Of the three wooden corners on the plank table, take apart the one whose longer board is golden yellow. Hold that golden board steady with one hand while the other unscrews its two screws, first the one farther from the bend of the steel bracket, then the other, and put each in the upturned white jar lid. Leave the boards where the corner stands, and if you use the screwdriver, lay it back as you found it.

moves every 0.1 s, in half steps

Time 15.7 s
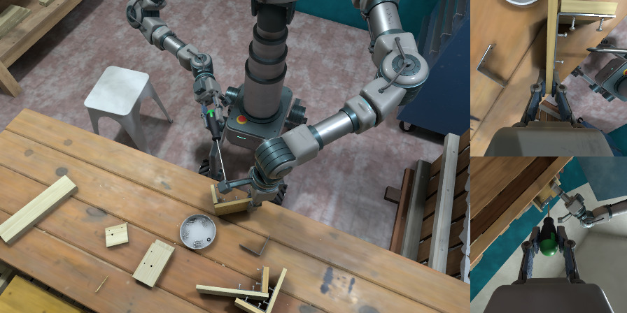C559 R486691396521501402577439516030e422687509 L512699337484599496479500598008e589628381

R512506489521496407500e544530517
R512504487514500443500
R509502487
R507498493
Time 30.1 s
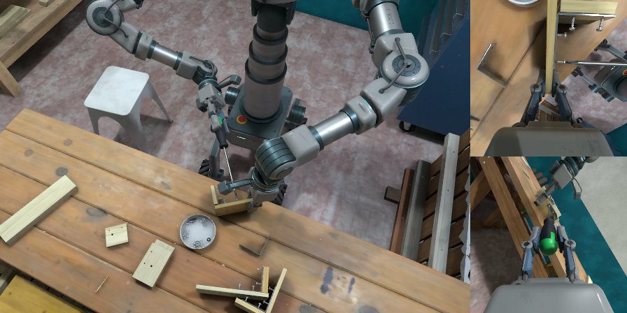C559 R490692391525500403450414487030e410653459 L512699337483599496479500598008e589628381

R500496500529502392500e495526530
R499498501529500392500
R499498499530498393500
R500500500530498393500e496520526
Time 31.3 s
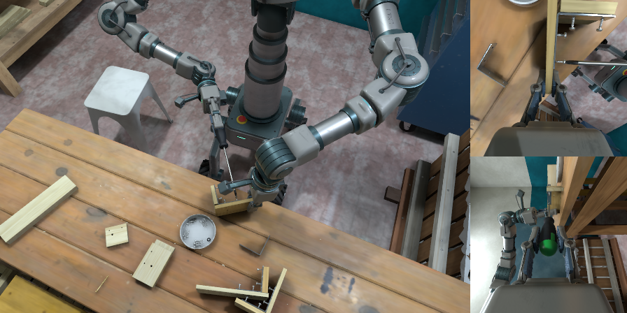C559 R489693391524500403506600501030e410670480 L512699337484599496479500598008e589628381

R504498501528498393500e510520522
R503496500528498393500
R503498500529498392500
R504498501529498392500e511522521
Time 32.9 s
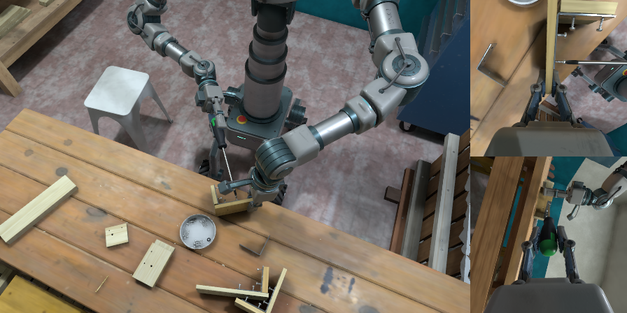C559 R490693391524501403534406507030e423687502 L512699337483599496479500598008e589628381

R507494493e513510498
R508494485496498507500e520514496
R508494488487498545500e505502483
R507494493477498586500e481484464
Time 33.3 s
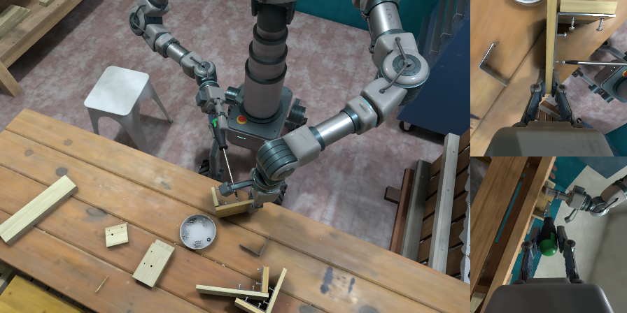C559 R490693390523501403554417512030e425688502 L513699336483599496477500597008e589628381

R504496493471498605500e470476455
R504496493470496610500e469472454
R502496494471496611500e472470454
R502494494471496611500
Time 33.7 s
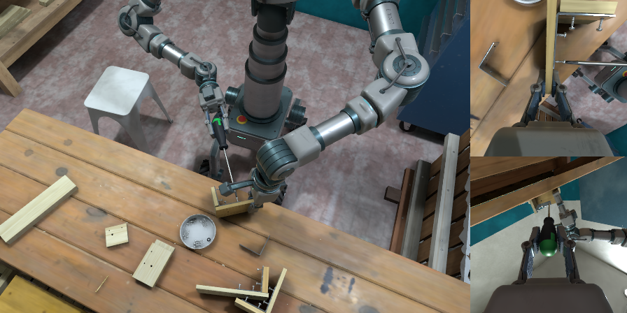C559 R490693390523500403596486523030e418683495 L513699336483598496477500597008e589628381

R504494493470496612500
R504494493470496612500e479470457
R504494493471496611500e480468456
R502494494471496611500e483470459
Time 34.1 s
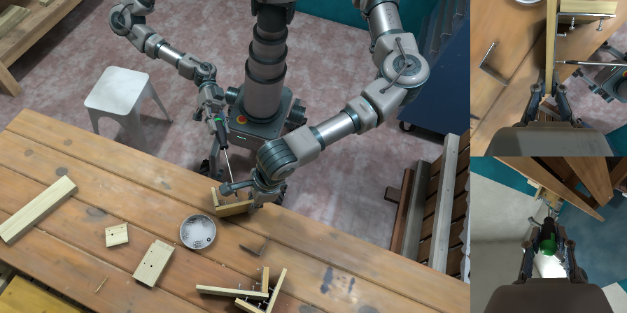C559 R490693390523500403574565517030e414677488 L513699336483598496477500597008e589628381

R502494494471498611500
R502494494471498611500e486472461
R501494493471498611500
R502492491471498611500
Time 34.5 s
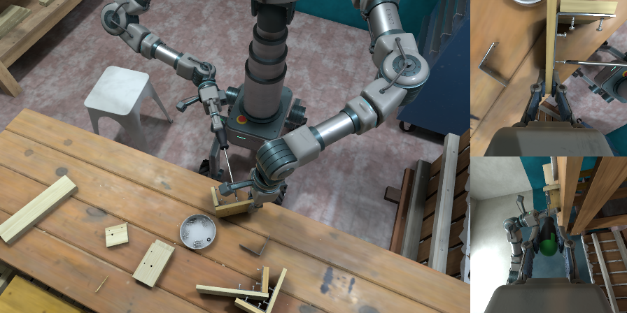C559 R489693390524500403501600500030e411672482 L513699336483598496477500597008e589628381

R504492493471498611500e493472459
R504492493470498612500e495470458
R504492493468498611500e496472459
R505492494468498611500e498474460
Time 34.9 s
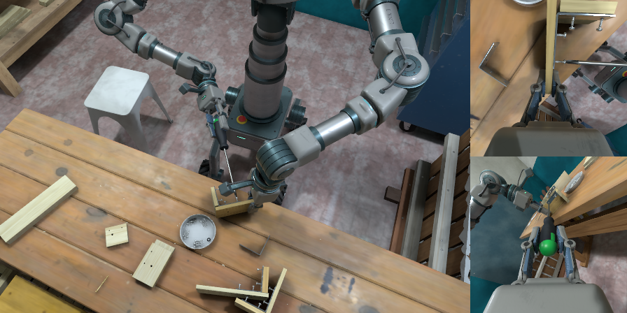C559 R489693390524501403435574484030e409666475 L513699336483598496477500597008e589628381

R505492494468498611500e500474460
R505492494468498611500e502472462
R505492494467496610500e502470462
R507492495467496610500e503470460
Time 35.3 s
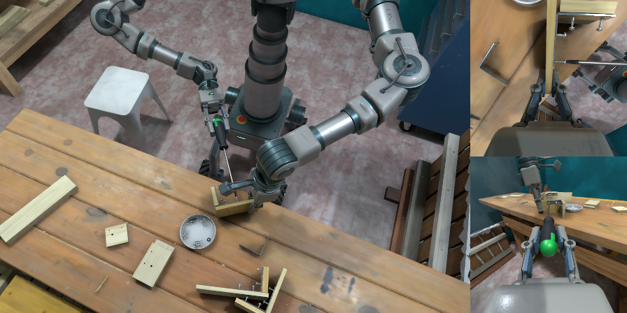C559 R490692390523501403404488477030e409661468 L513699336483598496477500597008e589628381

R508492494468496611500e505470459
R508494494470496610500e506470460
R505494494471496611500e507466458
R505496494470496612500e509464457
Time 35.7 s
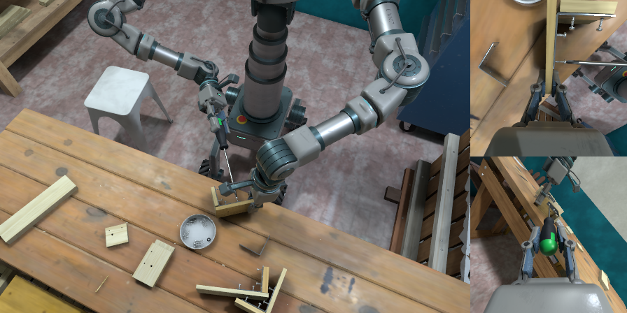C559 R490692390523501403445417486030e410656461 L513699336483598496477500597008e589628381

R505496494470496612500e512466457
R504496493471498611500e514466457
R502496494470498610500e517464456
R502496494469498604500
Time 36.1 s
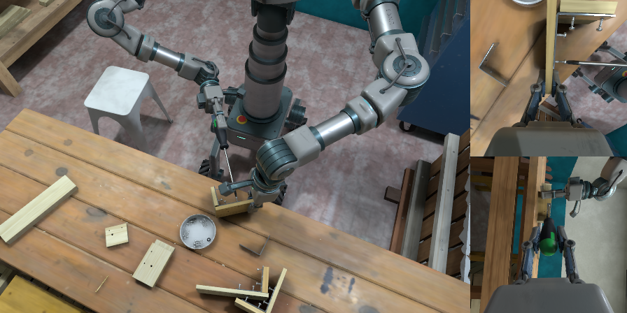C559 R491693390524501403514401502030e413649453 L513699336483598496477500597008e589628381

R501494493479498566500
R501492493492498525500
hold
hold
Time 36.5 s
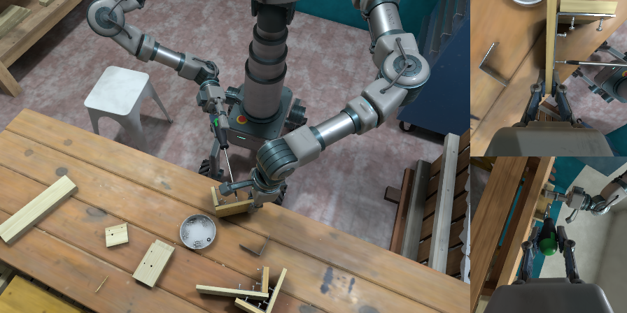C559 R491693390524502403541409508030e414647450 L513699336483598496477500597008e589628381

R500494500e505494491
R499494507497498495500e501494496
R499492504507498456500e494508513
R499490501519500415500e485520529
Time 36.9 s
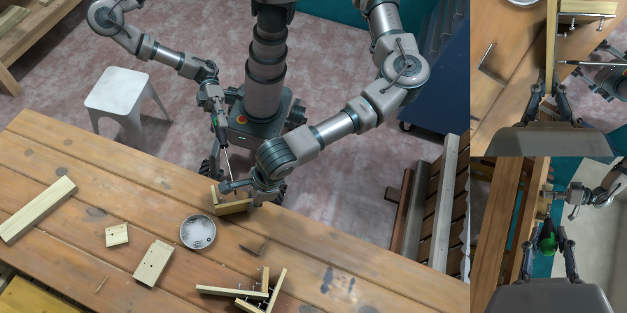C559 R490693391524502403519402503030e413647451 L512699336483598496479500598008e589628381

R499492501524500398500e484528536
R497494500525500394500e487530536
R499494499526502392500
R499494499528502393500
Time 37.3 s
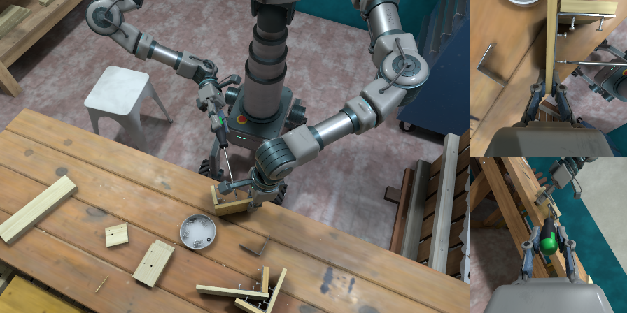C559 R490692391525500403442420485030e410654459 L512699336484599496478500598008e589628381

R497496500528500393500e493524532
R497498500529500392500
R500498500530500393500
R500500500530500393500e499520526
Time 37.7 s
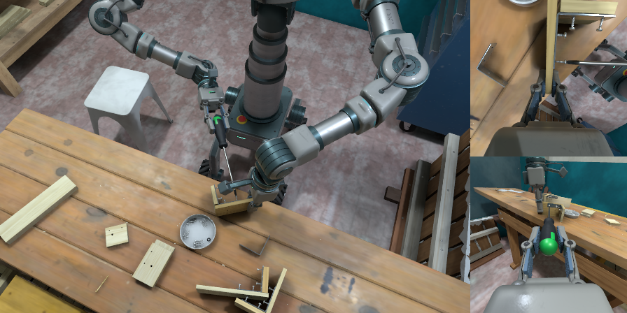C559 R489692391524499403405482476030e408660467 L512699336484599496479500598008e589628381

R501500501530498393500
R501498501529496392500
R503498500530496390500e500520524
R503498500529496392500
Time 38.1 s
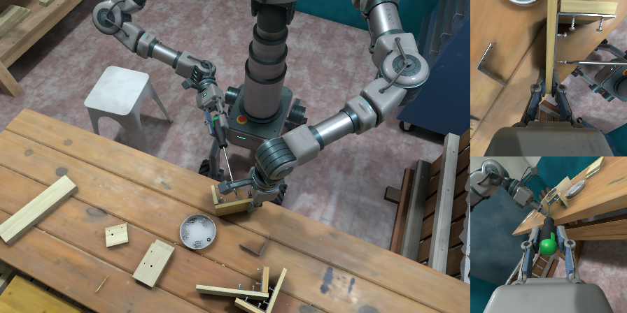C559 R489692391524500403431570483030e408665474 L513699337484599496479500598008e589628381

R503498500528496393500e504518522
R504498501527498391500
R504498501527498391500
R504498501526498392500e508520521
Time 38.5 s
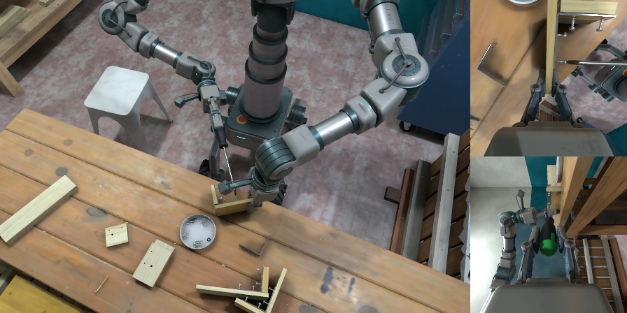C559 R489693391524500403506600501030e410670481 L512699337484599496479500598008e589628381

R504496501528498393500
R506496500529498392500
R504498501527498391500e513522522
R504498501527498391500
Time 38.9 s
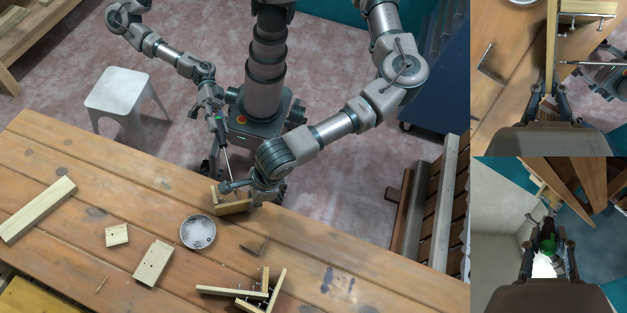C559 R489693391524499403570570517030e412675486 L512699337484599496479500598008e589628381

R506498500529498392500e514520520
R507496501529498392500
R506496502527498391500e515520522
R506496502526498392500
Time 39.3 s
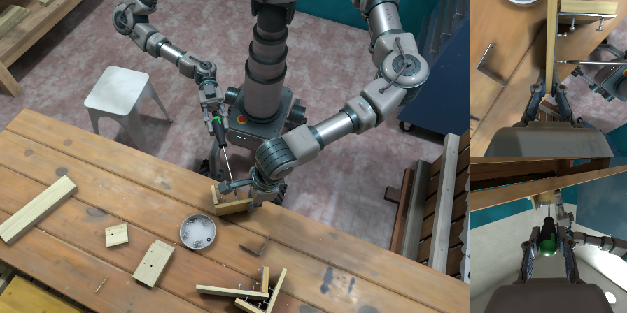C559 R489693391523500403597492523030e415680492 L513699337484599496479500598008e589628381

R506496500526496392500
R506494500526496392500e520522526
R507492501526498392500
R506492500525498399500
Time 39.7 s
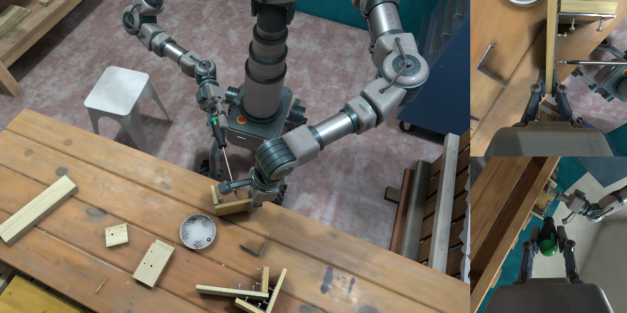C559 R490693391523501403551414511030e420685499 L513699337483599496479500598008e589628381

R504494501513496437500
R504494501503498479500
R504494501498498496500
hold
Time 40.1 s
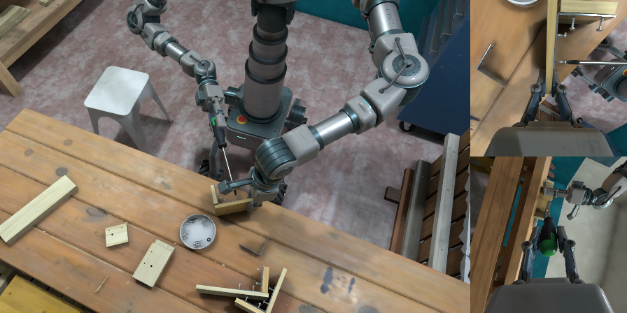C559 R490693391523501403534406507030e423687502 L512699337483599496479500598008e589628381

hold
R505494491e510508495
R508494485496498507500e517512493
R508494488487498545500e505502483
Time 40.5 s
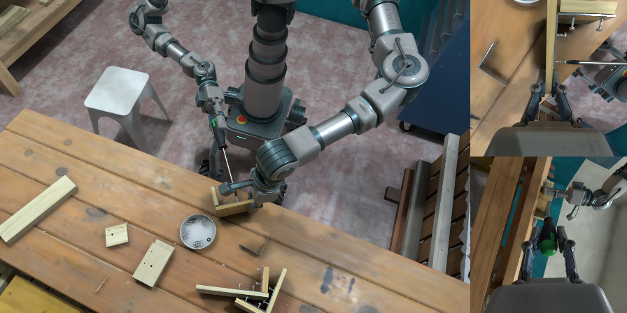C559 R490693390524501403536407508030e424688502 L513699336483599496477500597008e589628381

R507496493477498586500e484486467
R504496493472498607500e470474455
R504496493471496611500e470470452
R504496493471496611500e473470455
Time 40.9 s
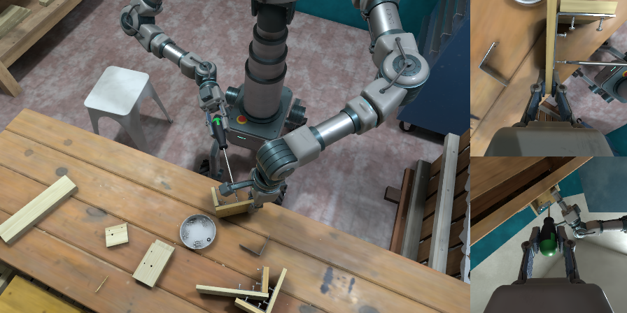C559 R490693390523500403592466521030e419684496 L513699336483598496477500597008e589628381

R504496493471496611500e478472456
R502496494471496611500e476472458
R502496494471496611500
R504494493471496611500
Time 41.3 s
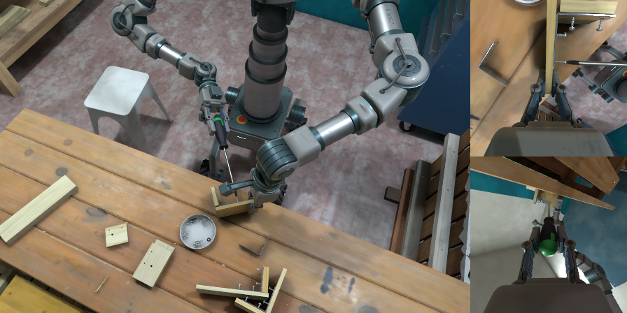C559 R490693390523500403590539521030e415679490 L513699336483598496477500597008e589629381

R504492493471496611500e483470459
R504494493471498611500e485468457
R501494493471498611500e488470460
R501494493471498611500
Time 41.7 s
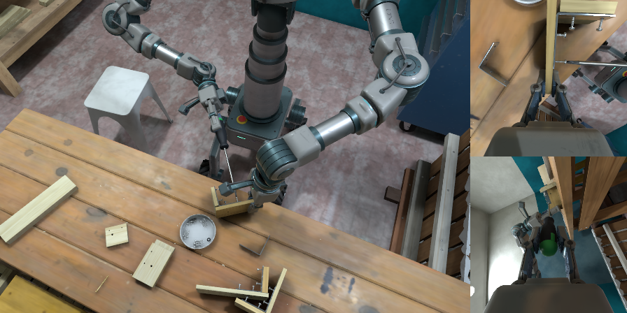C559 R489693390524499403531595507030e411673483 L513699336483598496477500597008e589628381

R504494493471498611500
R504492493471500611500e493472459
R504492493470500610500e495470458
R504492493468498611500e496472459
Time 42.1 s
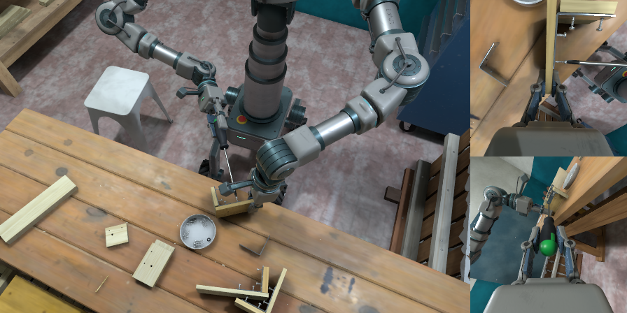C559 R489693390524501403452587488030e409668477 L513699336483598496477500597008e589628381

R504492493468498611500e498474460
R505490494468498611500e499474462
R505490494468498611500e502472462
R507492493467496610500e503472460
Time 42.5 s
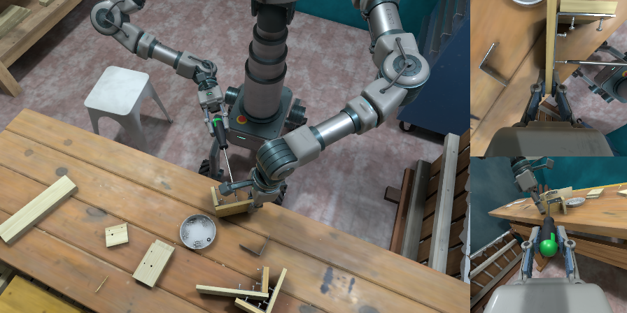C559 R489692390523502403404519477030e409662470 L513699336483598496477500597008e589628381

R507492493467496610500e505472461
R508494494468496611500e506472460
R507494495470496610500e507468458
R507496495470496610500e507468458
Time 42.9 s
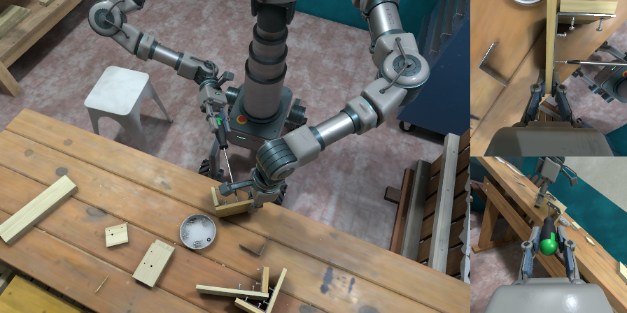C559 R490692390523501403423439481030e410657463 L513699336483598496477500597008e589628381

R505496494471496611500e509466457
R505496494470496612500e512466457
R504496493470498612500e514464457
R504496493468498611500e519464455
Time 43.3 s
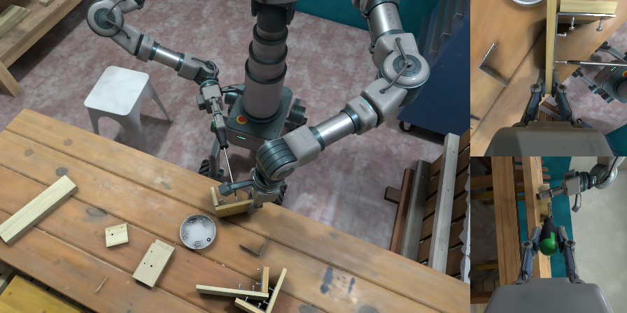C559 R491693390524501403504400500030e412651455 L513699336483598496477500597008e589628381

R502496494471498602500e520466456
R501494493480498565500
hold
R502492494495498506500
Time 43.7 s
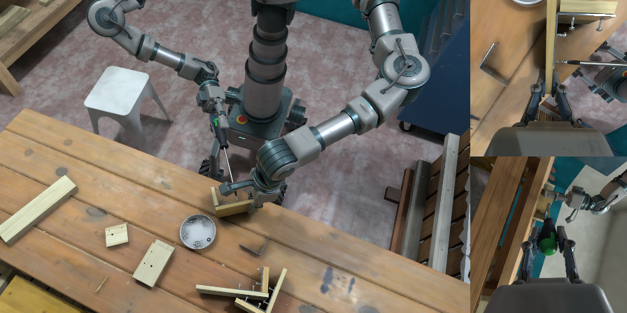C559 R490693390524502403541409509030e414647450 L513699336483598496477500597008e589628381

R502492494
hold
hold
R500492500
R499492507497498495500
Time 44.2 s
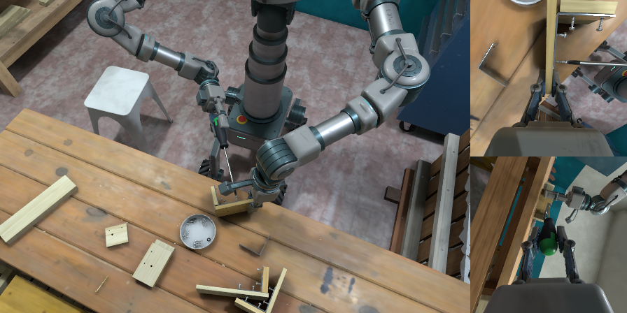C559 R490693391524502403541409508030e414647450 L513699336483598496478500598008e589628381

R499492504507500456500e494508513
R499492501519500412500e487518526
R497492500525500394500e484526536
R499494499526500389500e485530538
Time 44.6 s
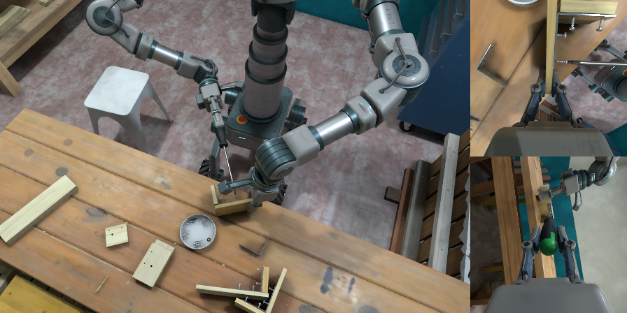C559 R490692391525501403477403493030e411650455 L512699337483599496479500598008e589628381

R499494499527502391500
R497494500529502389500
R497496500529500389500e492524530
R499498499530500390500
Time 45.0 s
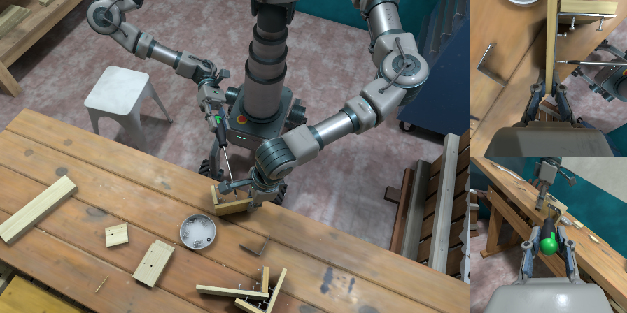C559 R489692391525499403413456478030e409657464 L512699337484599496478500598008e589628381

R500498500530500390500
R500498500532498389500e498522530
R500500500532498389500
R503498500530496390500e500518524
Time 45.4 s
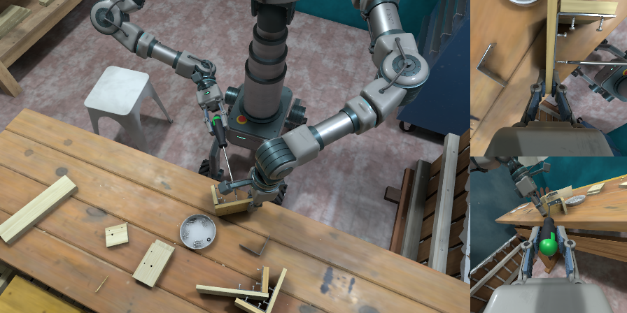C559 R489692391524500403407530477030e408663471 L513699337484599496479500598008e589628381

R503498500529496389500
R503498500529496389500
R504498501529498389500e504518522
R504496501529498389500
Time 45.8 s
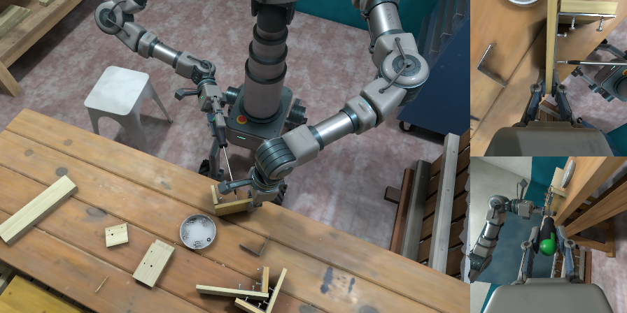C559 R489692391524500403473596494030e409667478 L512699337484599496479500598008e589628381

R504498501529498389500
R503498500527498388500e509522524
R503498500527498388500
R506498500529498389500
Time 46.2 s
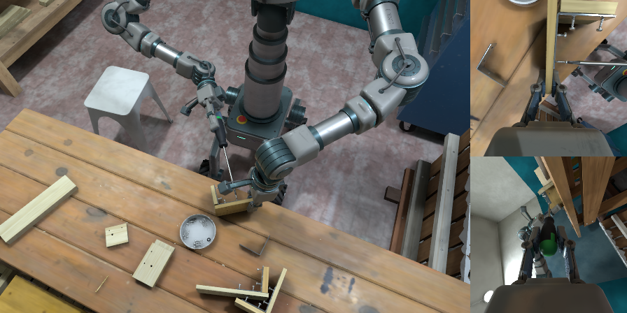C559 R489693391524499403555583513030e411673484 L512699336484599496479500598008e589628381

R506498500529498389500e511520521
R504498501529498389500
R506496500529498389500
R507496501529498389500e515520522
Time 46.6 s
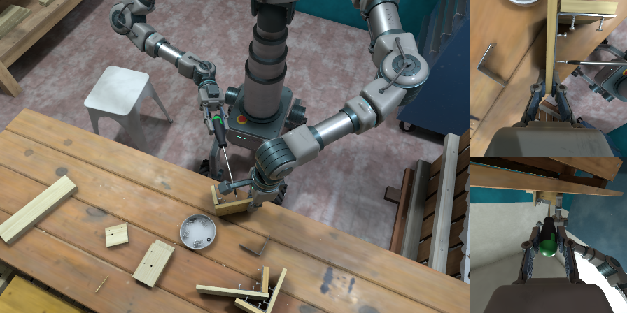C559 R489693391523499403597510523030e414678490 L513699336484599496478500598008e589628381

R507496501529498389500
R506494500529496389500
R504494501529496389500e518522524
R506494502525498396500
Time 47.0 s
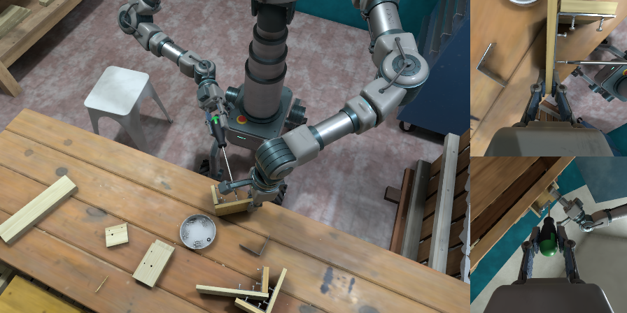C559 R489693391523501403577439518030e418683497 L513699337484599496479500598008e589628381

R507494501515498435500
R506494500504496477500
hold
hold
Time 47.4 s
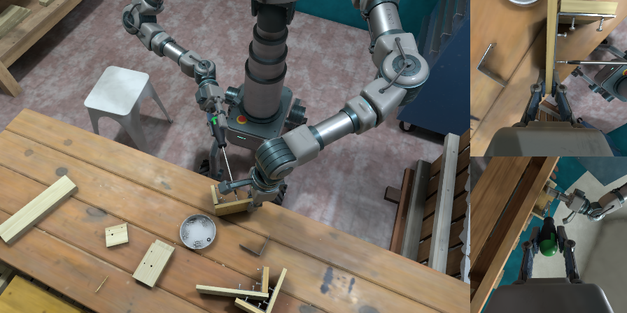C559 R490693391523501403556418513030e420685499 L512699337483599496479500598008e589628381

R507494493
R509494487496498507500e500498476
R508494488486498546500e489486464
R505494491477496589500e480478459
